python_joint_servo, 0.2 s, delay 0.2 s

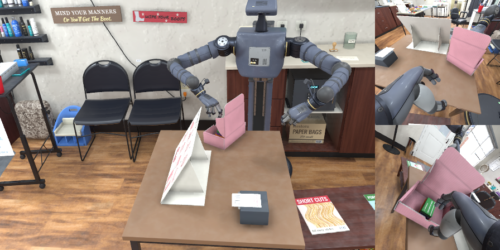R joints 49 65 -57 111 96 -51 -33, 481 -206 919, 6 13 -99, 41 90 14, 50, tips 15 14 124, 24 79 125, 6 80 125, -10 40 66, -21 39 59. L joints 79 43 -79 65 123 -75 -21, 582 195 984, -48 -30 -83, -64 76 9, 50, tips 15 -14 124, 24 -79 125, 6 -80 126, -10 -40 66, -21 -39 60. Torso joints 692. Base. Camera 2126 163 1828, -83 -27 -49, -27 96 -6
right.servo_j([0.849, 1.138, -0.991, 1.932, 1.671, -0.887, -0.584])
right.gripper.move(0.050)
right.move_thumb(0.015, 0.014, 0.124)
right.move_index(0.024, 0.079, 0.125)
right.move_middle(0.006, 0.080, 0.125)
right.move_ring(-0.010, 0.040, 0.066)
right.move_little(-0.021, 0.039, 0.059)
left.servo_j([1.384, 0.751, -1.375, 1.138, 2.154, -1.312, -0.372])
left.gripper.move(0.050)
left.move_thumb(0.015, -0.014, 0.124)
left.move_index(0.024, -0.079, 0.125)
left.move_middle(0.006, -0.080, 0.126)
left.move_ring(-0.010, -0.040, 0.066)
left.move_little(-0.021, -0.039, 0.060)
torso.move(0.692)
base.move(0.000, 0.000, 0.000)

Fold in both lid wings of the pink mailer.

right.servo_j([0.761, 1.124, -1.008, 1.867, 1.681, -0.822, -0.702])
right.gripper.move(0.037)
right.move_thumb(0.015, 0.021, 0.124)
right.move_index(0.024, 0.071, 0.125)
right.move_middle(0.006, 0.071, 0.125)
left.move_thumb(0.015, -0.015, 0.124)
left.move_index(0.024, -0.080, 0.126)
